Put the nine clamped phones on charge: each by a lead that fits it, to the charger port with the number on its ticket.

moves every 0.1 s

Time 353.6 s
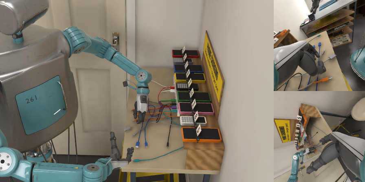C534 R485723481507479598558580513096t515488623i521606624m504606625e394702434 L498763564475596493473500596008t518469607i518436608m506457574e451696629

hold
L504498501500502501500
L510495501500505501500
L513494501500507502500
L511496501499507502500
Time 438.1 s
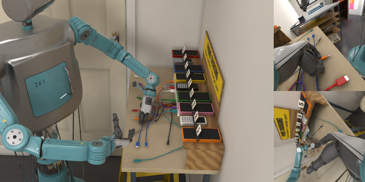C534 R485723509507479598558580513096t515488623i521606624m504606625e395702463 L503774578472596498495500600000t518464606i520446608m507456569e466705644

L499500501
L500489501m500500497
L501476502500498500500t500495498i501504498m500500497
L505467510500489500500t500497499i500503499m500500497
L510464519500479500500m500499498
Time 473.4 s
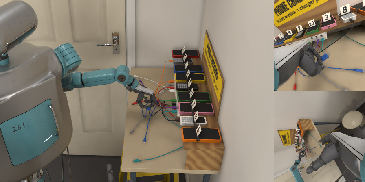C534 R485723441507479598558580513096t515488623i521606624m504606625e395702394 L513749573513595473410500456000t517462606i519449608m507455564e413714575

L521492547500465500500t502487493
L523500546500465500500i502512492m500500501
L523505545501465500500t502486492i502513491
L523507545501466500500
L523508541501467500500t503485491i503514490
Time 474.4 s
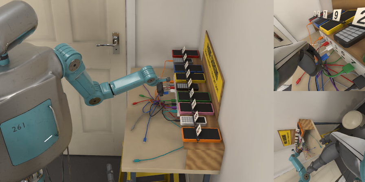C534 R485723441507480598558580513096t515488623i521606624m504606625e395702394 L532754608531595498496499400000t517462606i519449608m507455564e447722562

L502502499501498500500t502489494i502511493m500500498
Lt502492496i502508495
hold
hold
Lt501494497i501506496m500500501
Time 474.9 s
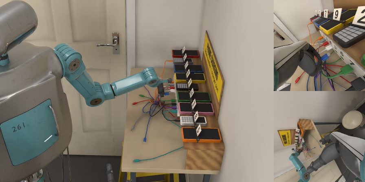C534 R485723441507479598558580513096t515488623i521606624m504606625e395702394 L533755608531595499498500400000t517462606i519449608m507455562e448722562

Lt501496498i501504497m500500503
Lm500501504
hold
Lm500501503
hold
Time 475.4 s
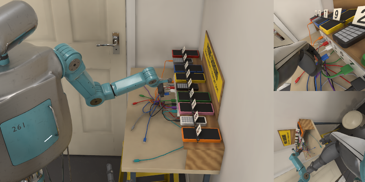C534 R485723441507479598558580513096t515488623i521606624m504606625e395702394 L533755608531595499498500400000t517462606i519448608m507456567e448722562

L502500500500499503500
L505499500500497508500
L507498500500496512500
L508498500500496514500
L508498500499497511500
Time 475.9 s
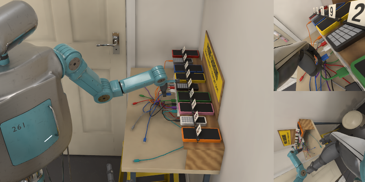C534 R485723441507479598558580513096t515488623i521606624m504606625e395702394 L535754608514599500503499400000t517462606i519448608m507457567e458718563

L508498501500498505500
L506499500500499501500
hold
hold
hold
L501500499503501499500
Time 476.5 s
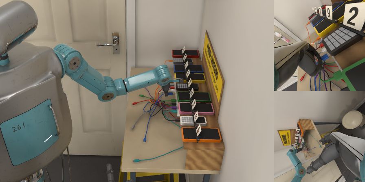C534 R485723441507479598558580513096t515488623i521606624m504606625e395702394 L537754608512599500505499400000t517462606i519448608m507457567e462716563

L503500498506502498500
L505500498505501498500
L506500499
L505499500
Lm500500501
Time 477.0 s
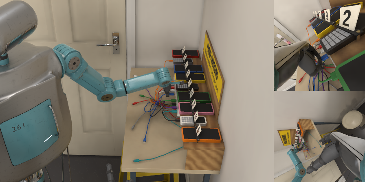C534 R485723441507479598558580513096t515488623i521606624m504606625e395702394 L539754607514599505504505400000t517462606i519448608m507457567e462716562

Li501505497
Lt502495498i501506497
Lt502494497
L504500500500501500500i501507496
L506500499500502500500t502493497
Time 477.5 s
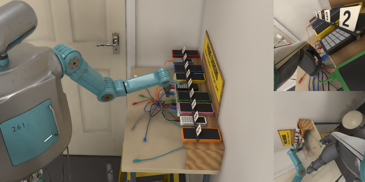C534 R485723441507479598558580513096t515488623i521606624m504606625e395702394 L539754607514599505503505400000t516462606i519448608m507457568e462716562

L508500499500503500500t502492496i502508495m500499500
L509500499500503499500m500499499
L509499499500502499500i502509494m500499498
Lt503491495
Li502510494m500500498
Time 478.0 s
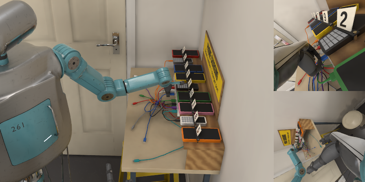C534 R484723441506479598558580513096t515488623i521606624m504606625e395702394 L540754607514599505500505400000t515462606i519448608m507456567e463716562

L506500499t503490494i502511493m500500498
L503500499m500500497
Le500498503
hold
L503500499500501500500
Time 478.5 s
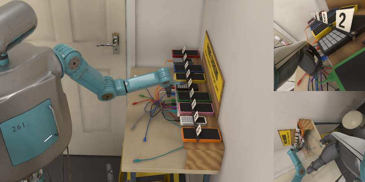C534 R485723441507480598558580513096t515488623i521606624m504606625e395702394 L541754607514599505500505400000t516462606i520448608m507456563e463716563

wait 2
Lt502491495i501508494
Lt502497498i500501497m499501504
Lt501503500i499494499m499501509
Lt501506501i499491500m499500508
Li498491500m500500503
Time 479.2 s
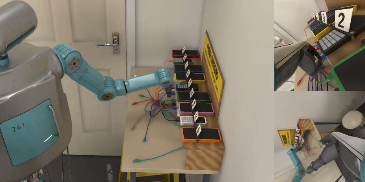C534 R485723441507479598558580513096t515488623i521606624m504606625e395702394 L541754607514599505500505400000t517462606i519446607m506457569e463716563

Lt501506501i498492501m500500502
Li498494500m500500502
Lt502503500i499496501
L498496500500501499500m500500502
L491489500499502496500t502501500i500499501
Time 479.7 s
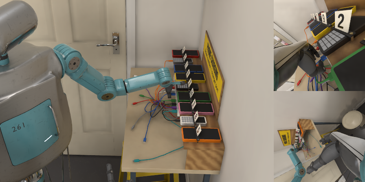C534 R485723441507479598558580513096t515488623i521606624m504606625e395702394 L541754607515599505499505400008t518469607i518436608m506456573e462716563

L481485501497505493500t500498500i500502500m500500501
L471485502496509491500i500503500
L469487502496510491500t499498500i500503500
L475490502496508493500
L485493501497505496500
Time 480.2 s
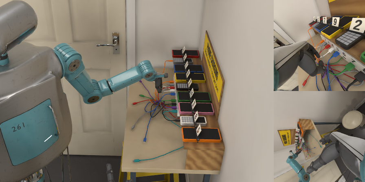C534 R485723441507479598558580513096t515488623i521606624m504606625e395702394 L529746607529596496486500401006t518468607i518438608m506457574e443721565

L493497501
L498500500500501500500
hold
hold
L497501495500507500500t500501500i500499499
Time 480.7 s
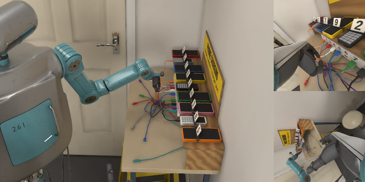C534 R485723441507479598558580513096t515488623i521606624m504606625e395702394 L527745607530595495484500401005t518468607i518438608m506457574e441722565

L492501490500515500500
L487502484500523500500e469497510
L485502480500529500500
L484502478500533501500
L483503476500535501500
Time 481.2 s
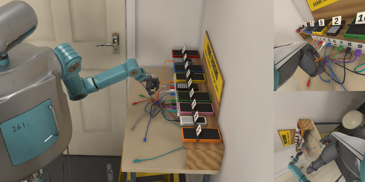C534 R485723441507479598558580513096t515488623i521606624m504606625e395702394 L521746598525595483443500418007t518469607i518437607m506457574e426720570

L481505476500535500500
L480507476500535500500
L479511476500535500500
L478516475500535500500
L476520475500535500500
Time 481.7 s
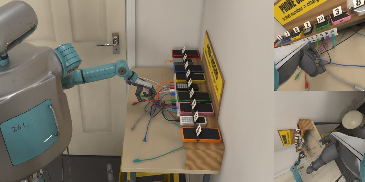C534 R485723441507479598558580513096t515488623i521606624m504606625e395702394 L510751584510596474405501468007t518469607i518437607m506457574e411710578

L476520476500535501500
L478519477500533501500
L481517479499529500500
L485513484499522500500
L489509489500515500500
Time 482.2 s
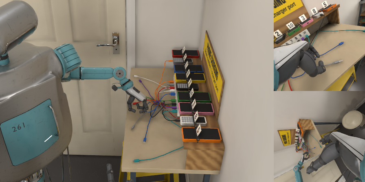C534 R485723441507479598558580513096t515488623i521606624m504606625e395702394 L498760573495596473402500521007t518469607i518437607m506457574e408705582

L494505494500508500500
hold
hold
hold
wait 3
L499507495500503501500
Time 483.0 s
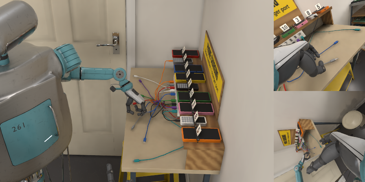C534 R485723441507479598558580513096t515488623i521606624m504606625e395702394 L497761571493596473404500528007t518469607i518437607m506457574e409705582

L498515490500506501500
L498522487500508500500
L498525487500508499500
L499523491500505500500
L499519496
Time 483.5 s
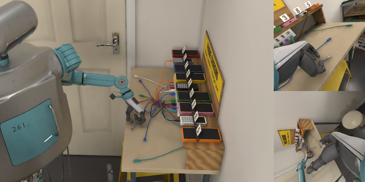C534 R485723441507480598558580513096t515488623i521606624m504606625e395702394 L496772566489596474408500539007t518469607i518437607m506457574e412709580

L500511499
L500504500
hold
hold
Lt500495500i501504500
hold
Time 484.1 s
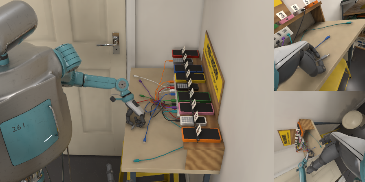C534 R485723441507479598558580513096t515488623i521606624m504606625e395702394 L496775566489596474408500539004t518467606i518439607m506457574e413710579

Li500504500
Li500504500
Li500504501
Li500504501
Lt499499500i500504500
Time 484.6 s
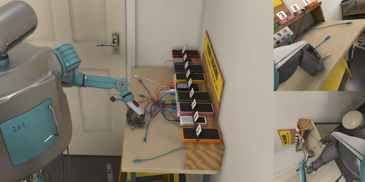C534 R485723441507479598558580513096t515488623i521606624m504606625e395702394 L496774565489596474408500539000t518463606i519444608m506457574e413710579

Lt500498500i501505500
Lt500497500
Lt500501500i500501500
Lt500497498i500503498m500500499
Li500504498m500500497
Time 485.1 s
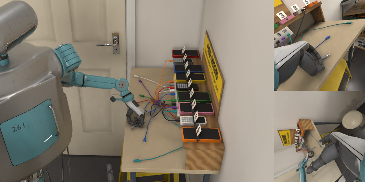C534 R485723441507479598558580513096t515488623i521606624m504606625e395702394 L496775565489596474408500539000t518462606i519447607m506457573e413710579

hold
Lt500497499m500500497
Lm500500497
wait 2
L499488501
L500474502500498500500m500500501
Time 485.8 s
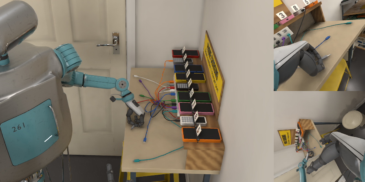C534 R485723441507479598558580513096t515488623i521606624m504606625e395702394 L496773566489596474408500539000t518463606i519447608m506456569e412709580

L507462508500490500500
L514457515500482500500
L520458521499474500500e495494503
L523461524499469500500e499500500
L525463525499466500500
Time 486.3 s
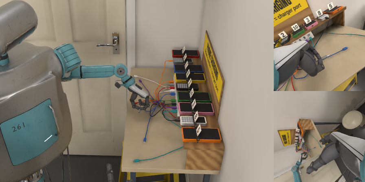C534 R485723441507479598558580513096t515488623i521606624m504606625e395702394 L504752574499596472400500504000t518463606i519447608m506457570e409705582

L525464525499466500500
L524468526499466499500
L523474526500466499500
L522484525500466500500
L521492524500466500500
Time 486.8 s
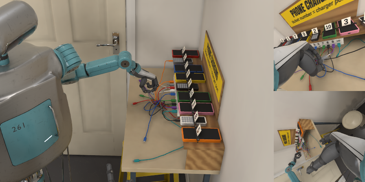C534 R485723441507480598558580513096t515488623i521606624m504606625e395702394 L517737588516595475416500445000t518462606i519447608m506457570e418708582

L519497525500465500500m500500501
L519498525500466499500
L519500523500466499500
L519502521500467500500
L517506514500469500500
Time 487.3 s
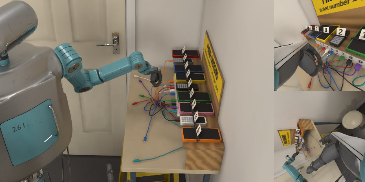C534 R485723441507480598558580513096t515488623i521606624m504606625e395702394 L526736600529595487459500409000t518462606i519447608m506457570e435715576

L515511508500473500500
L511513502501479501500
L507511500501486501500
L504506499500493500500
L501502499500498500500
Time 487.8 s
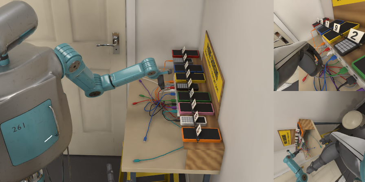C534 R485723441507480598558580513096t515488623i521606624m504606625e395702394 L532740604531595499497500400000t518462606i519447608m506457570e447717571

Lm500500499
hold
L500501500
hold
hold
hold
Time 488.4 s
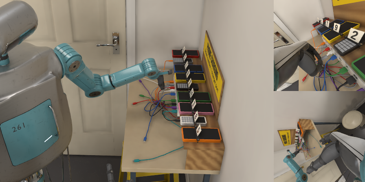C534 R485723441507479598558580513096t515488623i521606624m504606625e395702394 L532741604531595499497500400000t518462606i519447608m506457569e447717571

L502500500494499503500
L504500501489498505500
L506499501486498506500m500500499e520488504
L506500500484498507500e521486505
L505499501484498507500
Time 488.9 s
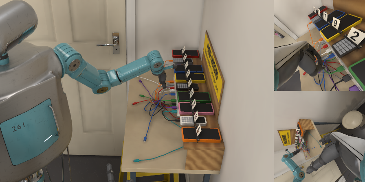C534 R485723441507480598558580513096t515488623i521606624m504606625e395702394 L534741603522595478502477403000t518462606i519447608m506457569e455713572

L505499501486498506500
L507499500491499503500
L507500499497500501500
L504500500
hold
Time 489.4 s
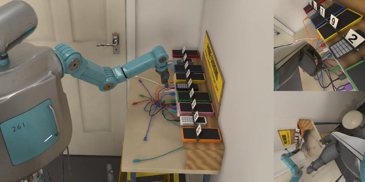C534 R485723441507479598558580513096t515488623i521606624m504606625e395702394 L537741603518593469504467406000t518462606i519447608m506457569e462709573

hold
L502499499500499502500
L504498498500499504500
L505498498500499504500
L505499499
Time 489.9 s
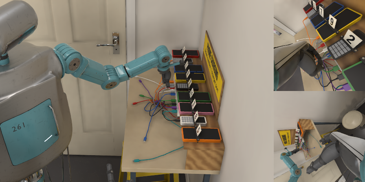C534 R485723441507479598558580513096t515488623i521606624m504606625e395702394 L538740603515594469507467406000t518462606i519447608m506457569e465707573

L503499500500500500500
L502500500
Lt501495498i501504498
Lm500499499
Lt501494497i501505497
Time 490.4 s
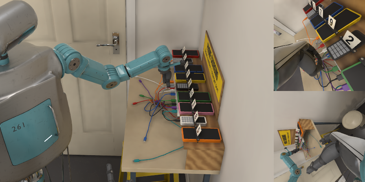C534 R485723441507479598558580513096t515488623i521606624m504606625e395702394 L539740603515594469506468406000t517462606i519447608m506456568e465706573

L502500500t501493497i501506497
L504500499i501507496
L506500499t502492496
L507500499
L507501499t502491495i502509495m500500498
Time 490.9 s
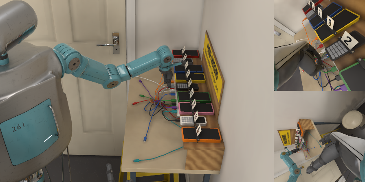C534 R485723441507479598558580513096t515488623i521606624m504606625e395702394 L540740602515594469507468406000t517462606i519447608m507456568e467705573

L508500500
L509499500t502490495i502510494m500500498
L511499499m500500498
L511499499t503489494
Li502511493m500499498
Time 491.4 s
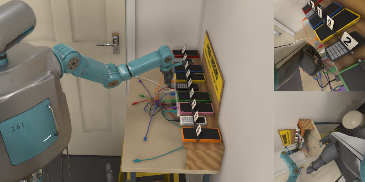C534 R484723441506479598559580513096t515488623i521606624m504606625e395702394 L541740603514594469507467406000t516461606i519447608m507456565e468704573

L510499499
L507499499
hold
L507499499
L507499499
hold
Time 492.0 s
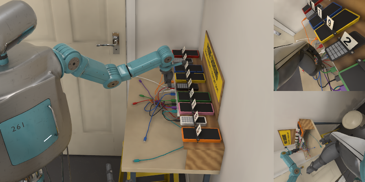C534 R484723441507479598559580513096t515488623i521606624m504606625e395702394 L541740602515594469507467406000t516461606i519447608m507455563e468705573

hold
L502499499t503491495i502510494m500500499
L496499499t502492496i501508495
L491500500503501499500t502493496i501507496
L487501501506501497500t502495497i501506497
